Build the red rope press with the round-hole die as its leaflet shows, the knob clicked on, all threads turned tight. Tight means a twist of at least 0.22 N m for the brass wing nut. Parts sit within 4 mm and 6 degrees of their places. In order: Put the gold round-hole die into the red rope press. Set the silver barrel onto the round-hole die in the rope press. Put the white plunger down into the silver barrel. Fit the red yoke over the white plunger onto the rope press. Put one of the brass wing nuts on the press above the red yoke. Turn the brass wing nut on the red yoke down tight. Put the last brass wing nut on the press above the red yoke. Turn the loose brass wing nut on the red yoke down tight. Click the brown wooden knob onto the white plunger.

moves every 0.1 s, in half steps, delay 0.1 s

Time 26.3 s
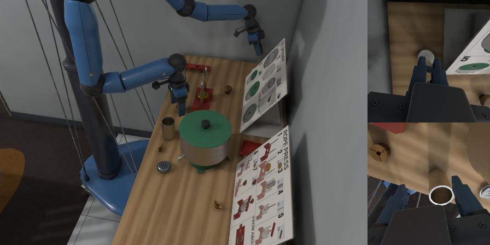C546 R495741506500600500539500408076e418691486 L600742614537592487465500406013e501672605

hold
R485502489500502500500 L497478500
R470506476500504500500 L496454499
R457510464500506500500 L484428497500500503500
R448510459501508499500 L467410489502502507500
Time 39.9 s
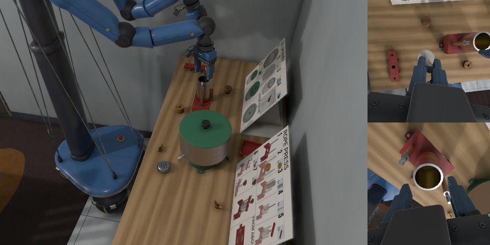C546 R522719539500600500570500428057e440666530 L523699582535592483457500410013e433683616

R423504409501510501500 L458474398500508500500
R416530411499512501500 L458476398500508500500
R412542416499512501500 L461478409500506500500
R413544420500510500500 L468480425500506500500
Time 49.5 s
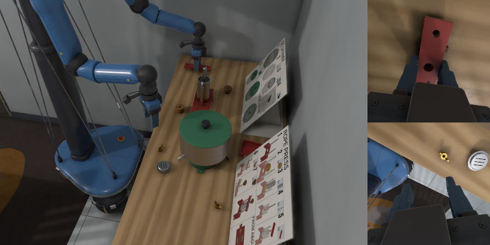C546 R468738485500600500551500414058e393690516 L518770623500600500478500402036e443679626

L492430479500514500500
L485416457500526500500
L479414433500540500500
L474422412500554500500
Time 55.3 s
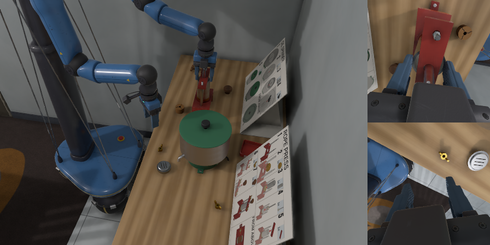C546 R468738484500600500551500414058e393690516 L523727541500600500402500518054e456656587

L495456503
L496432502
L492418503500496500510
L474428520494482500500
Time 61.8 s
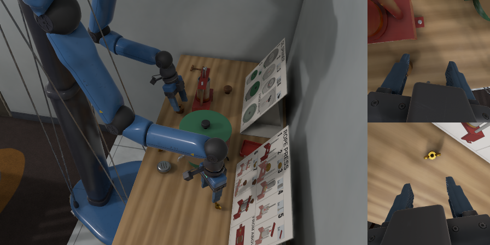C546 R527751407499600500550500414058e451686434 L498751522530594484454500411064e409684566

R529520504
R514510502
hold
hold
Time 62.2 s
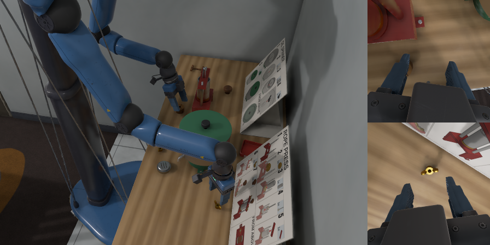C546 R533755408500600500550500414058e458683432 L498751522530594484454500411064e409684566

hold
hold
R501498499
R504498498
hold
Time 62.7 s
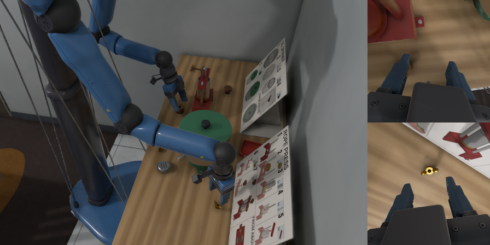C546 R533755408500600500550500414058e458683432 L498751522530594484454500411064e409684566

hold
hold
R500520500500498500500
R499544499500494500500
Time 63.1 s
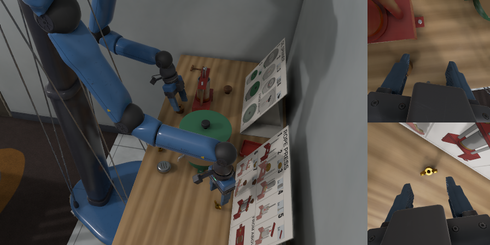C546 R534755408500600500550500414058e459683432 L498751522530594484454500411064e409684566

R499558499500494500500
R500564500500494500500
R500556500
R499540501499500499460
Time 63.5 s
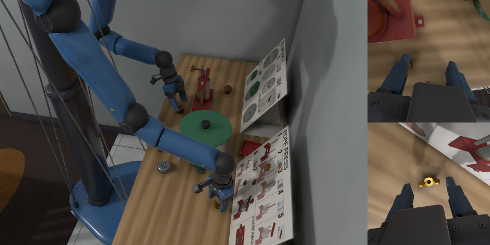C546 R533768408499600500554501416058e462681431 L498751522530594484454500411064e409684566

R500520500499500499460
R500506500500500500460
R500498500500500500460
R500498500500500500460
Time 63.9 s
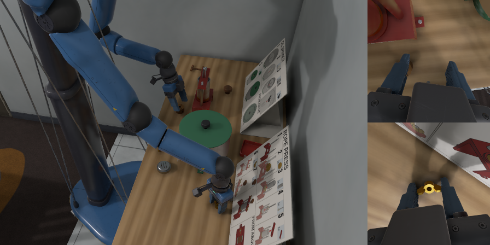C546 R533772408500600500554500416039e465679430 L498751522530594484454500411064e409684566

hold
hold
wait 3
R500480500
R500456503
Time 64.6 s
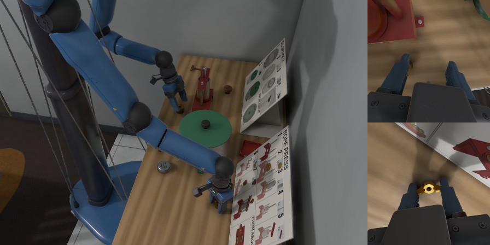C546 R533772408500600500554500416039e465679430 L498751522530594484454500411064e409684566

R509436516500494500500
R522424536500486500500
R537422557500478500500
R548428575500470500500
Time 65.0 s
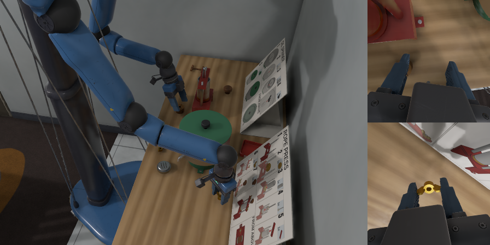C546 R536759411500600500558500419039e461681433 L498751522530594484454500411064e409684566

R557434583501466501500
R557440586501466501500
R556438588500466500500
R553438588500466500500
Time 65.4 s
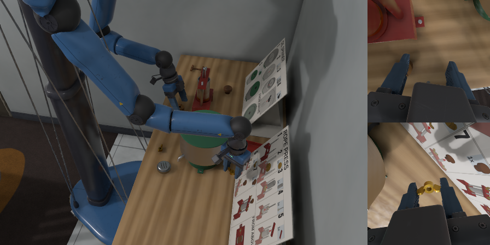C546 R548744429500600500576500435039e468678438 L498751522530594484454500411064e409684566

R549436587500464500500
R543436590500464500500
R532434593501464501500
R518434594501464501500
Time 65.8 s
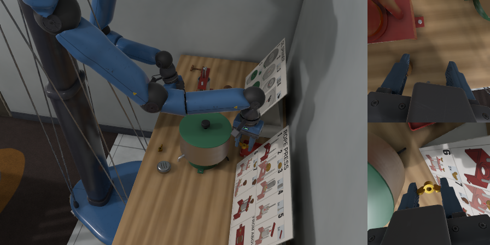C546 R558730449500600499591500459039e479671446 L498751522530594484454500411064e409684566

R506438589501466499500
R497446578501470499500
R493460556500478500500
R493474534500486500500
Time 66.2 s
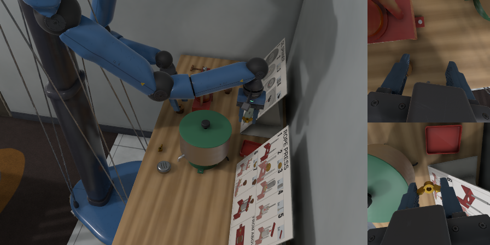C546 R561717468500600500599500483039e482667455 L498751522530594484454500411064e409684566

R497488516501492501500
R499496504
hold
hold
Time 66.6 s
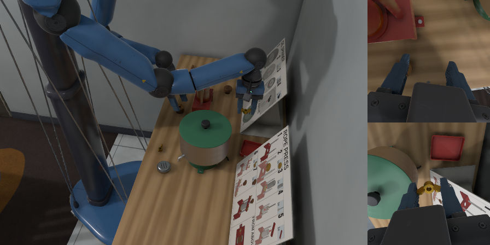C546 R560713473500600500600500491039e482667457 L498751522530594484454500411064e409684566

hold
B499502498
B496507495
R500500500 B492513491
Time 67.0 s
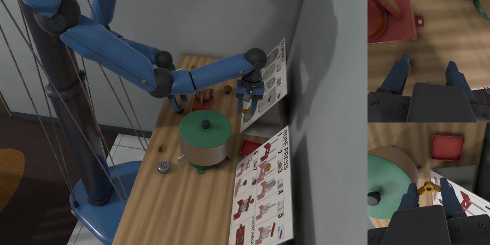C546 R559713473500600500600500490039e482667457 L498751522530594484454500411064e409684566

B488518488
B486522485
B483527482
B481531479
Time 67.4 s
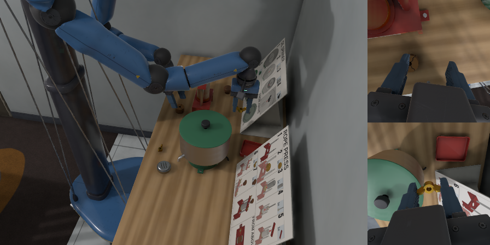C546 R555714476500600500599500486039e478667462 L495751528530594483450500413064e408684574

B479534477
B478536475
B477538474
B476539473
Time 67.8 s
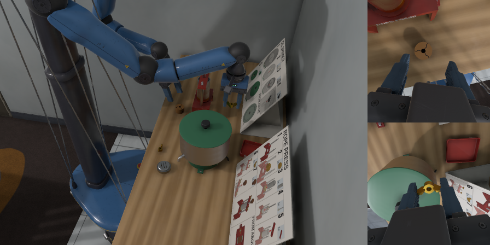C546 R546713483500600500598500479039e469667474 L490751539528594481444500417064e407684591

B474540473
B473540472
B474540472
B476539473
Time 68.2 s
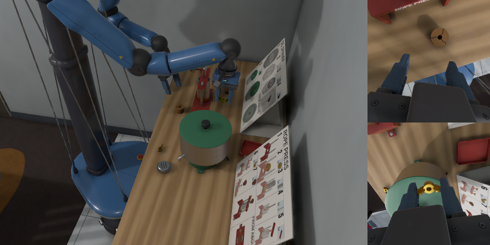C546 R540714490499600500596501471039e458668490 L489751550526594479438499422064e407683611

B477538475
B479535476
B482532478
B484529480
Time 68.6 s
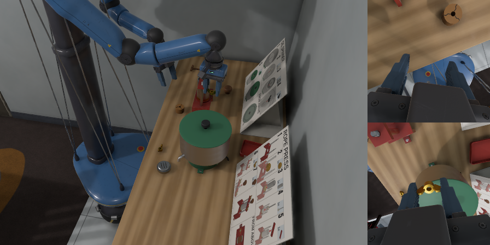C546 R528713500500600500593500463039e449668505 L483750565525594476431500427064e408683631

B486525483
B488520486
B491514490
R493498499 B493510493
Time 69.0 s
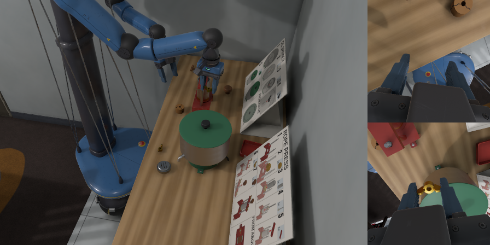C546 R526714505500600500591500459039e445668515 L483751571523594475428499431064e411683643

hold
hold
hold
hold
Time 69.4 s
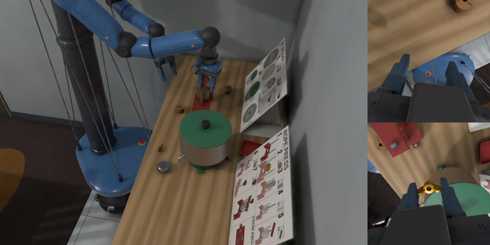C546 R524713507500600500591500458039e444668517 L482750573523594475427500431064e411683646

hold
hold
hold
hold
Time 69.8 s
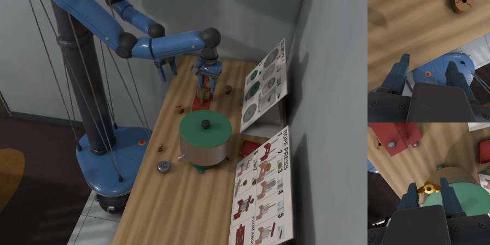C546 R524713506500600500591500458039e444668517 L483750573523594475427500431064e412683646

hold
hold
R497494516
R495488536501500499500
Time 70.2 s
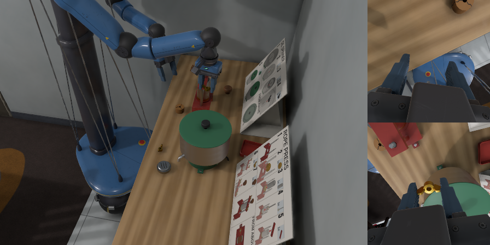C546 R525713506500600500591500458039e444668517 L483750573523594475427500431064e411683646

R490482559
R487482574
R483488579
R481500572
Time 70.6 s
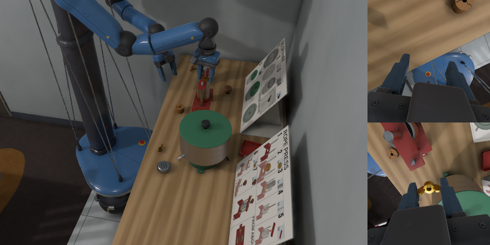C546 R523710520501600500591500458039e443670522 L482750573523594475427500431064e412683646

R486512549
R491518525
R495514509
R496506502500500500500
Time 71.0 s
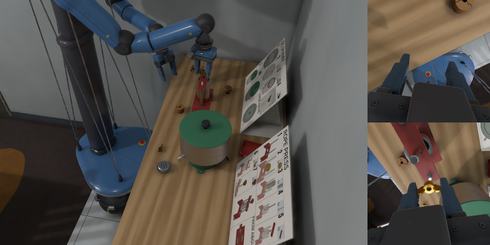C546 R521712529500600501591500458039e441672527 L483750573523594475427500431064e412683646

hold
hold
hold
hold
R496500502
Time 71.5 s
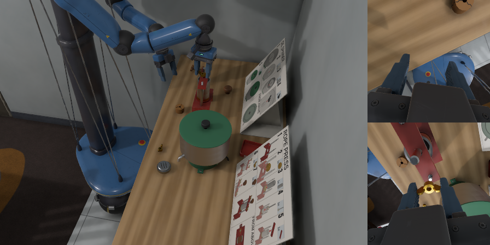C546 R521712529500600501591500458039e441672527 L483750573523594475427500431064e412683646

R495500503
hold
hold
hold
R498510496
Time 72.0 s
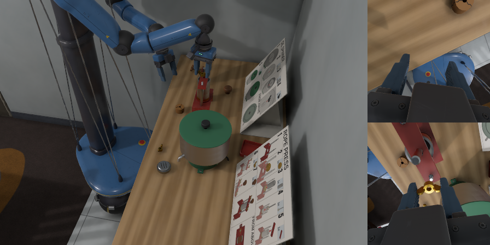C546 R520712529500600501591500458039e440672527 L483750573523594475427500431064e412683646

R498522493
R498524493
R498520496
R499518499
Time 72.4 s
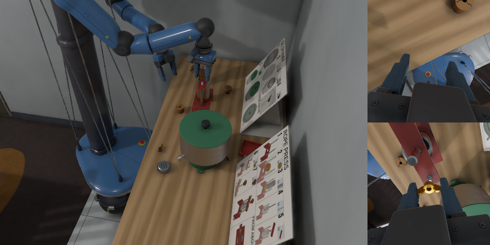C546 R521716528500600501591500458039e440672526 L483750573523594475427500431064e411683646

R497516500
R496514502
R496514502
hold
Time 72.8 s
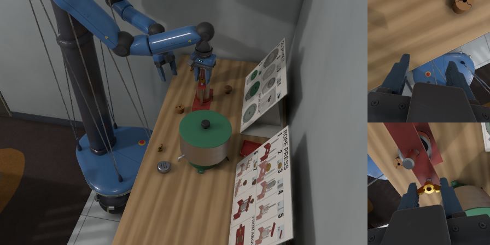C546 R521720527500600501591500458039e439673526 L483750573523594475427500431064e412683646

hold
hold
R499506501
R499512501500506500500
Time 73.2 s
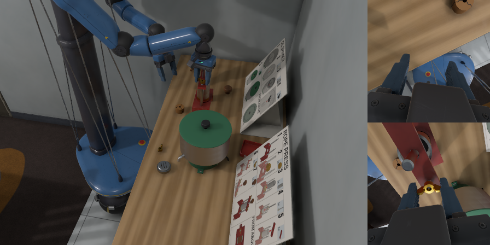C546 R521721527500600501591500458039e439673526 L483750573523594475427500431064e412683646

R496510502500540500500
R496504502499574499500
R496502502500590500500
R496502502500594500500
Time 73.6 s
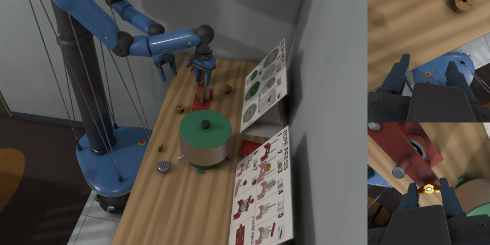C546 R521722527500600500575500433039e439673526 L482750573523594475427500431064e412683646

R496502502499594499500
R496502502499586499513
R496502502500554500500
hold
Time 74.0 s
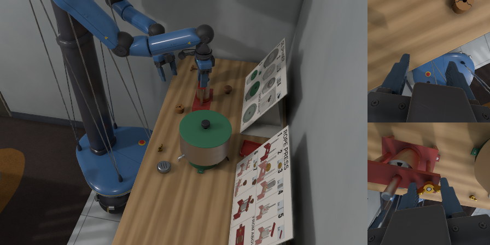C546 R521722528500600500514500401039e439673526 L483750573523594475427500431064e412683646

hold
hold
hold
R501498501
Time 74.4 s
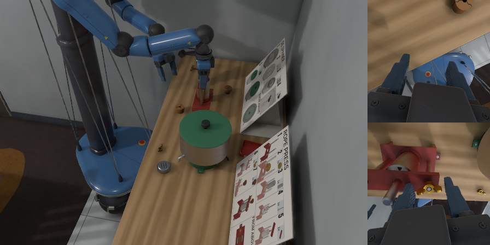C546 R521723528500600500506500400052e439673527 L483750573523594475427500431064e412683646

R520490502
R538484499499500501500
R535486475
R520494451
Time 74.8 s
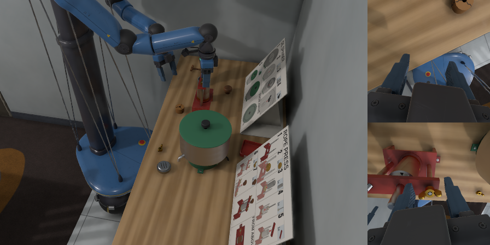C546 R524721528500600500507500400052e444669527 L482750573523594475427500431064e411683646

R500500449500502500500
R482498460501504499500
R465498474
R452500484499504499500
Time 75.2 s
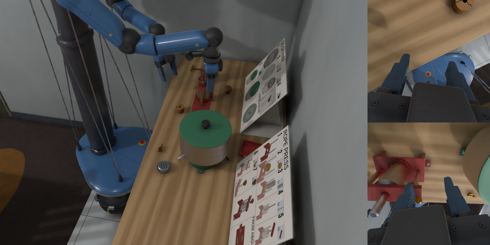C546 R527720518499600500505500400052e445668522 L483750573523594475427500431064e412683646

R448500499
R447502511499504501500
R460502523
R475500531500504500500
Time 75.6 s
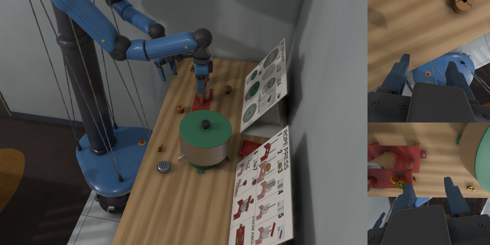C546 R517720516500600499502499400052e436675522 L483750573523594475427500431064e411683646

R493500534500504500500
R510502536501504501500
R527502530
R539500519500502500500
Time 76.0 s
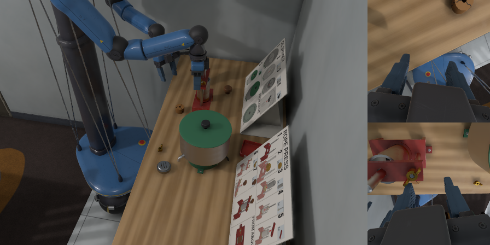C546 R515720523500600500499500400051e435676525 L482750573523594475427500431064e412683646

R546498506499504499500
R543498491500506500500
R533500476
R517500467501504499500
